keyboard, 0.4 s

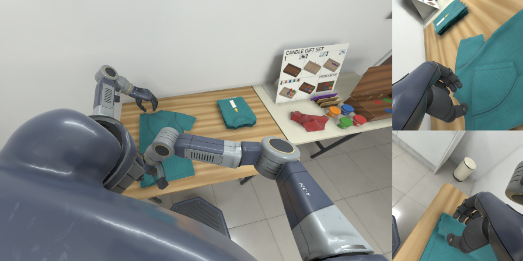R -192 546 147, 0 100 -1, -98 -1 -21, 31, tips 15 24 124, 21 70 125, 4 70 125, -13 70 122, -27 72 110. L -254 545 504, 0 100 0, -98 0 -22, 31, tips 15 -24 124, 21 -70 125, 4 -70 126, -13 -70 121, -28 -72 109. Base. Head 30 56. Camera 1434, 0 83 56, 100 0 0

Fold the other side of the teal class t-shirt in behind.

R> d36 f3 w9 L> d50 f4 s3 x1
